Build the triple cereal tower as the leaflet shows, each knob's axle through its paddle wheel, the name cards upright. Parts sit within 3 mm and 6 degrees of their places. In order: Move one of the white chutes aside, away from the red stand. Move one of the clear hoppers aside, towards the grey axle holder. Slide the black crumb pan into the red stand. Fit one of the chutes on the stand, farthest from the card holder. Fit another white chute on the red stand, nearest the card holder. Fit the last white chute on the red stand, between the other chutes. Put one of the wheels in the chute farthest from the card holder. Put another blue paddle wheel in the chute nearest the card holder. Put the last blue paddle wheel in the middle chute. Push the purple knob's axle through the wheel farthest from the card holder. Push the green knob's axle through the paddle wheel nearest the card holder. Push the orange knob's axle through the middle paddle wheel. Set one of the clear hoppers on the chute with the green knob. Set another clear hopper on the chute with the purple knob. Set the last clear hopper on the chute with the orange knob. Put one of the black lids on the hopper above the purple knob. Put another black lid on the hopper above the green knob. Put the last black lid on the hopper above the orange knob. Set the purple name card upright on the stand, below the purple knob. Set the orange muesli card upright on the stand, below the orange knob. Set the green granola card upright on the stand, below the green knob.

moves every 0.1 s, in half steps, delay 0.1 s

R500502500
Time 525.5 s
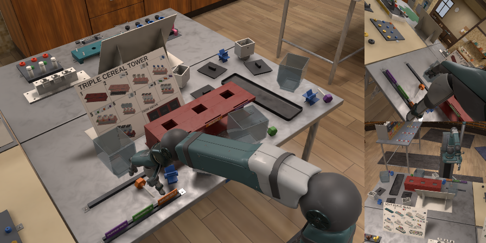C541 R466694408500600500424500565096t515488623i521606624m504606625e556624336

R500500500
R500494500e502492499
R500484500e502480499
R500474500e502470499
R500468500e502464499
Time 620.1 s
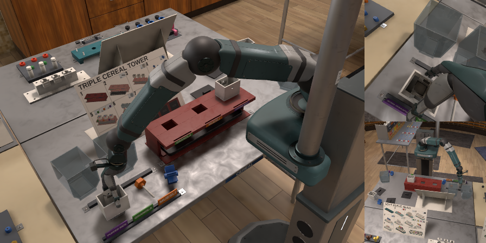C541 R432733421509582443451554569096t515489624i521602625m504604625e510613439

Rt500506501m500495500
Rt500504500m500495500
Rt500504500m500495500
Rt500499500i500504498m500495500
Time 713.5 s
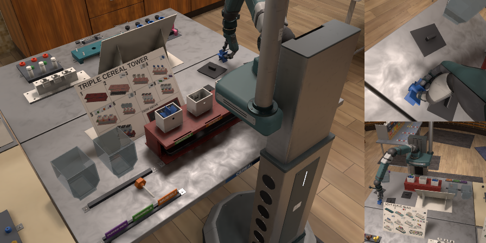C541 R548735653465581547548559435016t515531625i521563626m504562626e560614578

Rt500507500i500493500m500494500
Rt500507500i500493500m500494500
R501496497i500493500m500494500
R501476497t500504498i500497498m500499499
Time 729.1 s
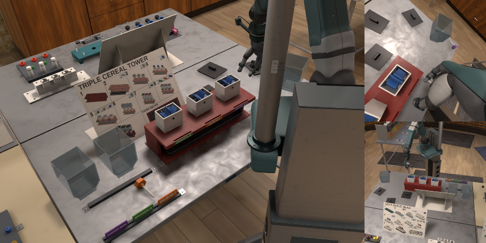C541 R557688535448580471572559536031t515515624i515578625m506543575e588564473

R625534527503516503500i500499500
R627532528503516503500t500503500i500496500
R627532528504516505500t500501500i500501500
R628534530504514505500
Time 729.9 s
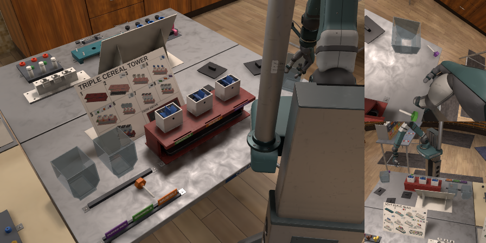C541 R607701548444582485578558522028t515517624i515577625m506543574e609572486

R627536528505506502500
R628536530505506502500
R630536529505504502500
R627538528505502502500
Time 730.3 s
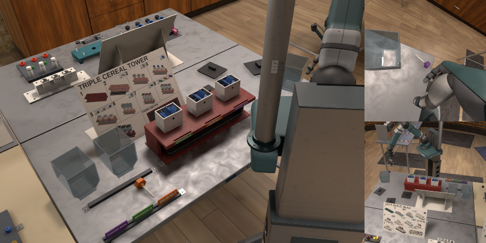C541 R631707554444582489580557519028t515517624i515577625m506543574e622580493

R620542524507500502500
R606550523
R573558514
R540560504
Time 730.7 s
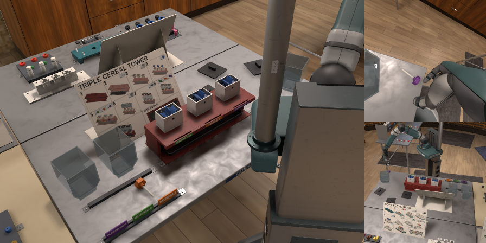C541 R654715560446583491581555519028t515517624i515577625m506543574e635593497

R516542498
R511518496
hold
hold
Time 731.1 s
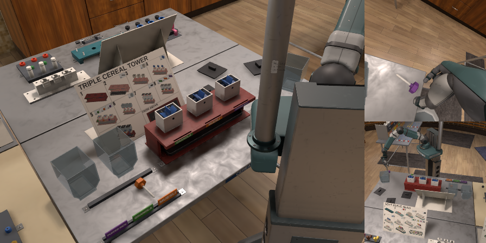C541 R659723561446584491581555520028t515517624i515577625m506543574e638600500

R507502495504500505500
hold
R504516494
R504542494
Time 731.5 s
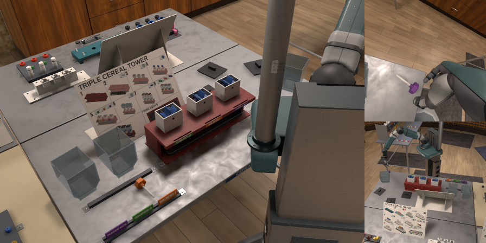C541 R659724562446584492582554520028t515517624i515577625m506543574e638600500

R505564496
R505572496
R502564495504498505500
R500548494
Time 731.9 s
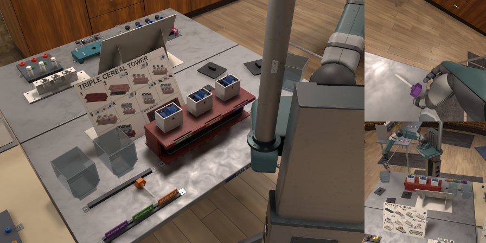C541 R658736562446584491581555520028t515517624i515577625m506543574e640608503

R497536492504498505500
R495528491504498505500
R497520492
R502510493
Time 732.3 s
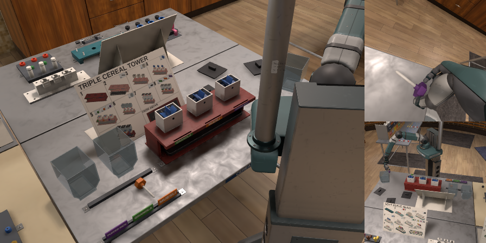C541 R656743561446584491581554521028t515517624i516576625m506543574e640613505

R504506494502498506500
Ri499502500
hold
Rt500512500i500490500
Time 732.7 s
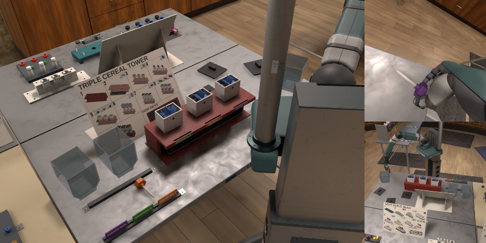C541 R656743561446584491581554522027t515517624i515575625m506543574e640614506

Rt500503499i500498500
Rt500510498i501492499m500500498
Rt501515496i502486496m500500497
Rt501519495i502482495m500500497
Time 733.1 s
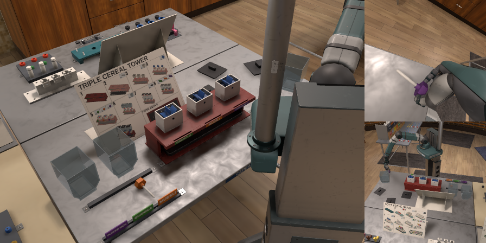C541 R656744561446584491581555521019t515523624i516571625m506543573e640614506

Rm500500497
R509490495i502482496m500500497
R509470495t502517496m500500497
R508454493m500500497
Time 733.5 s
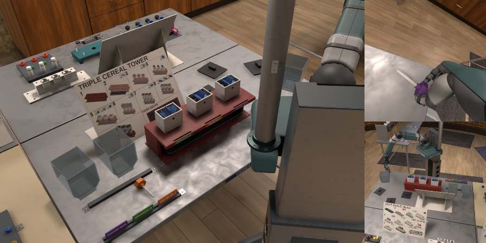C541 R656742561446584491581555521017t515524624i515570625m506543569e640613506

R506446493
R507436495i502482495m500500497
R507420495
R507406495
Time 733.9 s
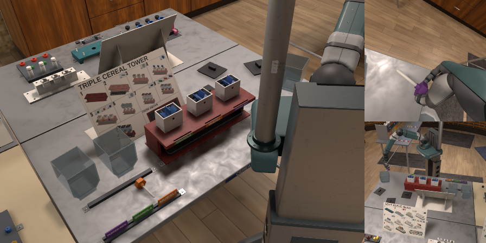C541 R656730561446584491581554521018t515524624i515570625m506543565e638605503

R507400495m500501498
R507400495502500506500
R509400495
R509400495
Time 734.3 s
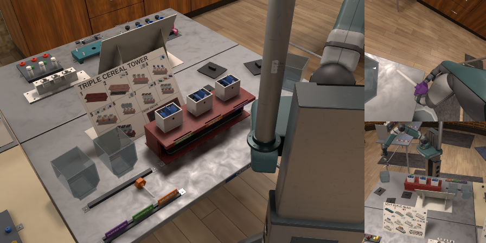C541 R656709561446584491581554521018t516524624i515570625m506544563e635591496

R509400495502500506500
R509410495
R509424495
R509450495502500506500
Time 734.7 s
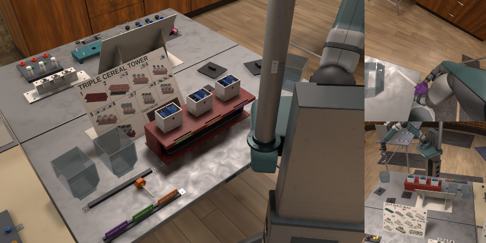C541 R656690561446584491581554521018t516524624i515570625m506544563e631581489

R507476495
hold
hold
hold
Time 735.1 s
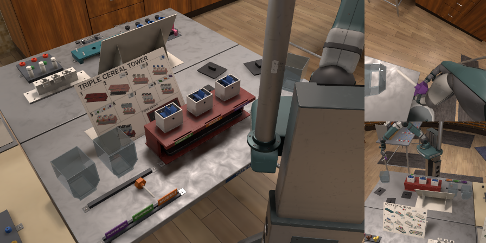C541 R656685561446584491581554521018t516524624i515570625m506544563e629578486

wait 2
B500500503
B501500509
B501500518
R509502495 B502500525
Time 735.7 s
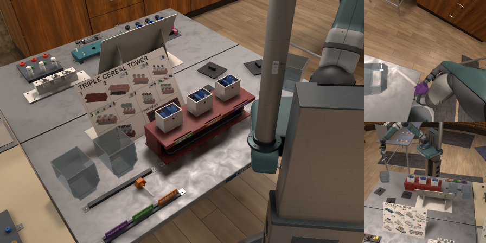C541 R653685562446584490581554522018t516524624i515570625m506544563e629578487

R507502495 B502500531
B503500537
B503500544
B503500551
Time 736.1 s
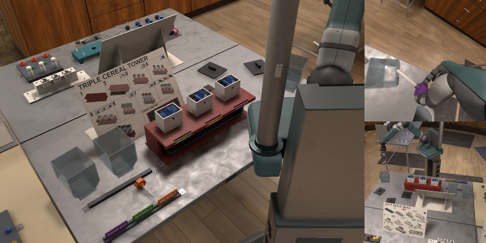C541 R639685568447584485578554530018t516524624i515570625m506544563e623578490

R507502495 B503500556
B503501562
B504501567
B504501572
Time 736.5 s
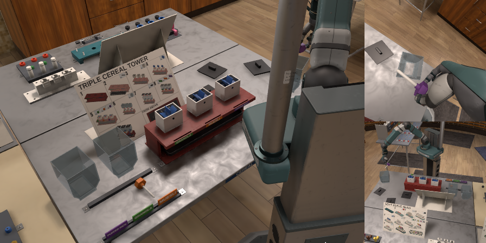C541 R614685575451584477572554542018t516524624i515570625m506544563e612578495

R508500497 B505501575
B504501579
B505501582
B505501586
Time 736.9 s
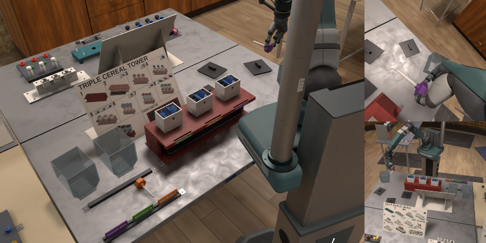C541 R580685577457584467562554557018t516524624i515570625m506544563e595578499

B505502588
B504502587
R505498496 B504502589
B505502589
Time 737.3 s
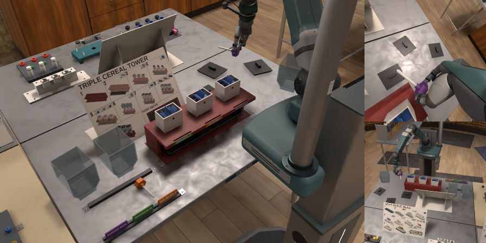C541 R546686573464582456544556570018t516524624i515570625m506544563e576577498

B505502591
B505502587
B505503586
B505503583
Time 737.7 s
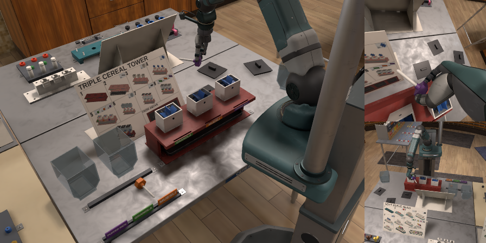C541 R505685554478583449525555579018t516524624i515570625m506544563e556576491

B504503582
B502503581
B503503578
B504503570
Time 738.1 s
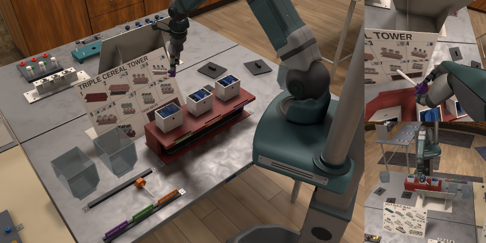C541 R479686536488581443505558582018t516524624i515570625m506544563e541576481

Rt501517496m500501500 B505503564
B504503557
R499504503 B504503551
R496508508 B503503545
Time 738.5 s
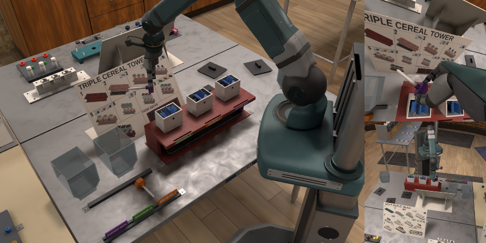C541 R461684510499582443490556582019t515524624i515570625m506545563e530576470

B503503539
R500504506 B501503533
R504500499 B501503528
B501503522
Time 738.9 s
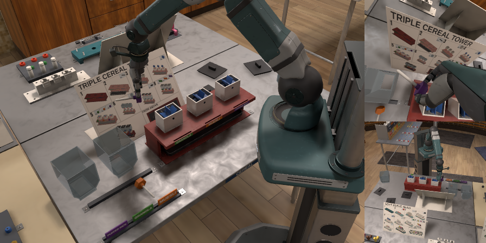C541 R451686500505582443482557580019t515524624i515570625m506545563e524577465

B502503514
R507492478 B501503506
R504498492
hold
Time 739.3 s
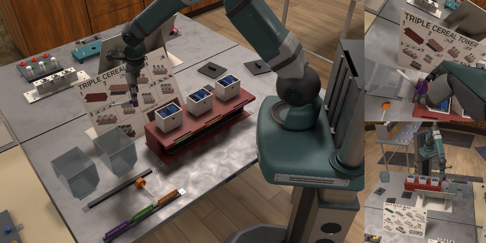C541 R450684493507582443479557580019t515524624i515570625m506545563e524575460

hold
hold
hold
hold
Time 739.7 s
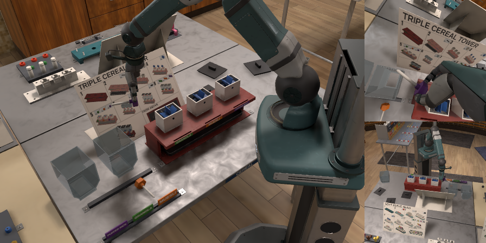C541 R449685495507582443479557579019t515524624i515570625m506545563e524576461

hold
hold
hold
hold
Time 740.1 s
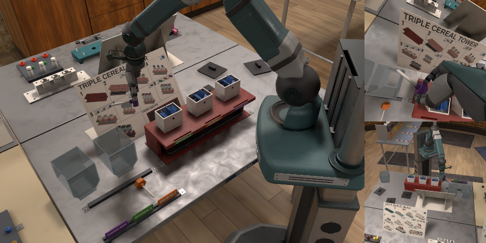C541 R449685494507582443479557579019t515524624i515570625m506545563e524575461

R538500499504508499500 B500500500
R577502506504514499500
R612502516503522497500
R627504521501526497500
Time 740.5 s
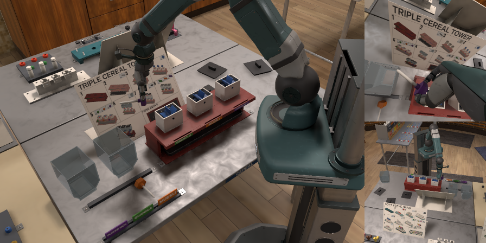C541 R459685496503582443484557581019t515524624i515570625m506545563e528572461

R634506521500528496500
R637508520500530496500
R638508522500534496500
R639508524500536496500t500517496i503481494
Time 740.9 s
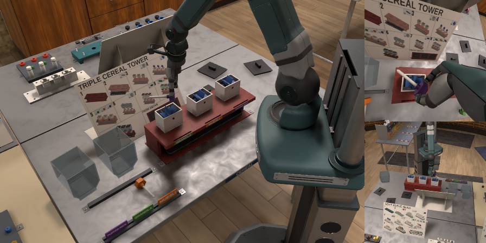C541 R486687501492581443502558582019t515524624i515570625m506545563e542564460

R639510524499540496500
R641510523499542496500
R642512522499544498500
R641514525499546498500
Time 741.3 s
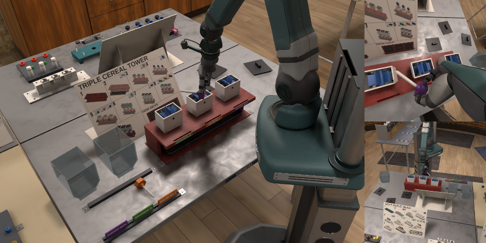C541 R513688507477581446526558577019t514523624i516569625m506545563e555560459

R641520525497550497500
R640528527495552498500
R637536524498552501500
R630544518503550501500
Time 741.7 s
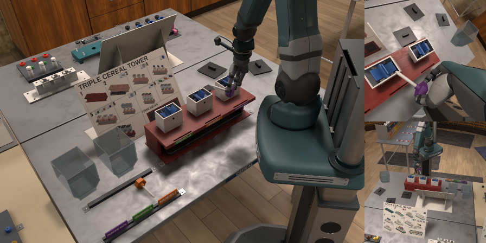C541 R540693513461581456552559562019t514523624i516569625m506545563e565559461

R604550517505542502500t503518496i502483495
R573556520505530502500
R534554528
R505548530501502502500
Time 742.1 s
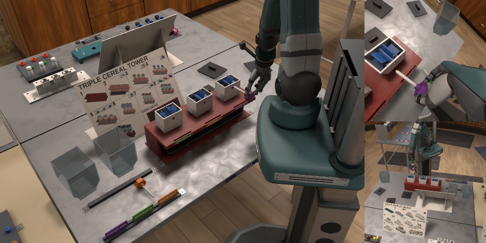C541 R558703517451582470566558548019t515523624i516569625m506545563e571562471

R496530518501496502500
hold
R506500498
hold
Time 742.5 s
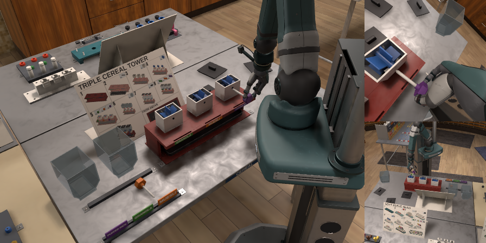C541 R557708521451582469566558549019t515523624i516569625m506545563e571566479

hold
R504502499501504502500
R504502499501508502500
R503500501
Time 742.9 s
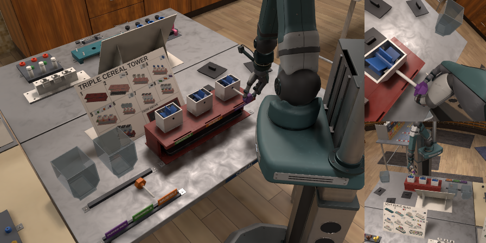C541 R556708521450582470566558548019t515523624i516569625m506545563e571566479

R500500504
R498500507
R498502507
hold
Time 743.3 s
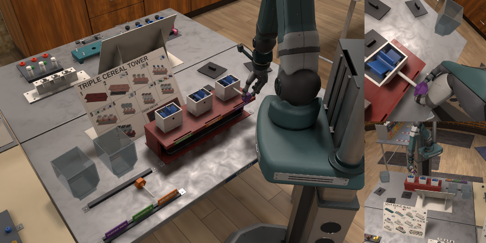C541 R555708523450582471567558546019t515523624i516569625m506545563e570567479

hold
R503500497
hold
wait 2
R501502504
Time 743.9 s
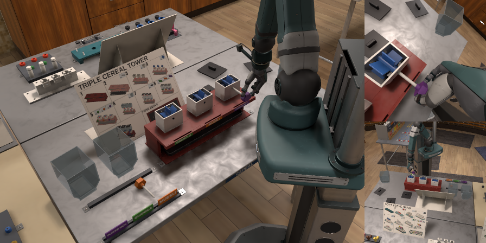C541 R555708523450582471567558546019t515523624i516569625m506545563e570567480

R495502510
R491502516
R489500517
R490500519
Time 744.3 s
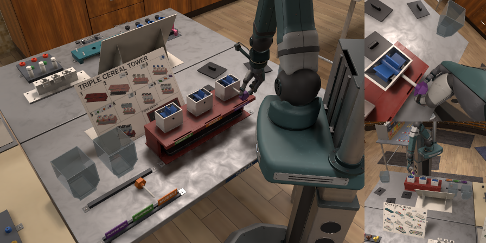C541 R553708526450581471567558546019t515523624i516569625m506545563e569567481

R488500519501500502500
R486500520
R486500520
R488502519
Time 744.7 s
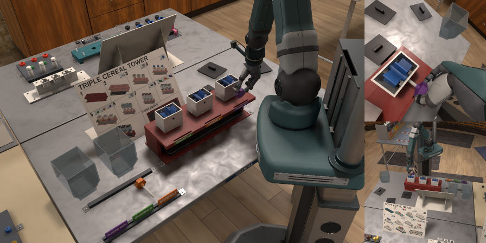C541 R550708531449581471567558546019t515523624i516569625m506545563e568569482

R491502516
R490500514
R492500512
hold
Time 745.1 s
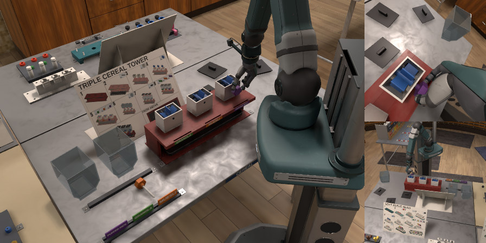C541 R547708535449581471567558546019t515523624i516569625m506545563e566570484

R503500501
hold
hold
hold
hold
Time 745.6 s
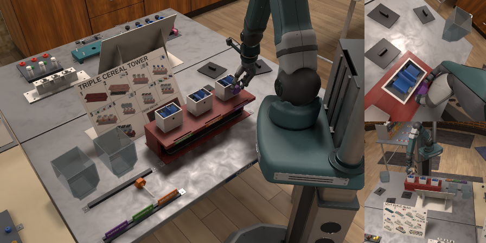C541 R546708535449581471567558546019t515523624i516569625m506545563e566570484

Rt502509498i501491498
Rt500501500i500499500
Rt500498500i500502500
Rt500496500i500504500
Rt500496500i500504500
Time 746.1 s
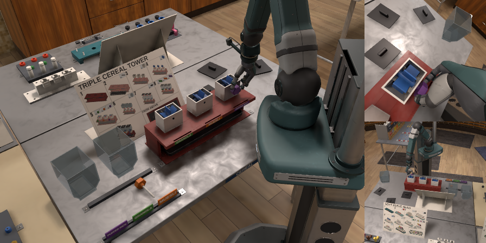C541 R546708535449581471567558546021t515522624i515570625m506545563e566570484

hold
Ri500502500m500499504
R503502497498500501500i500502500m500498507
R509500490498502501500m500498507
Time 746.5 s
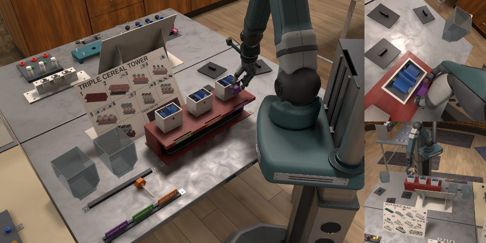C541 R546708535449581471567558546027t515518624i515574625m506545564e566570484

R518496480501504502500m500500506
R525480474501504502500m500500504
R522460473501504502500m500500503
R518442479
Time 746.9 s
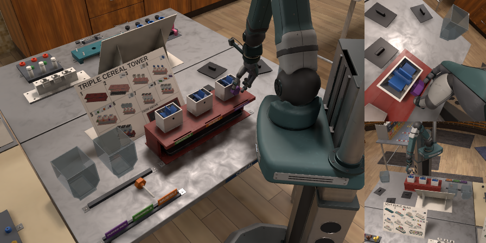C541 R549706533449581472568558545027t515518624i515576625m506544572e567569482

R513432483m500500501
R510442488
R505470492
hold
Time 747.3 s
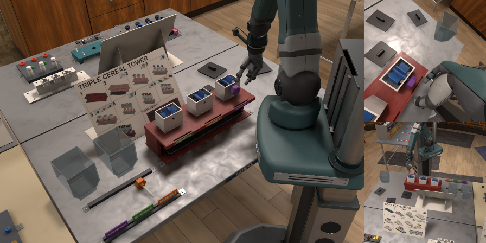C541 R551694530448581473568558544027t515518624i515576625m506543574e570562470

hold
R504500499
R519508489t500499500i500501500
R545526477
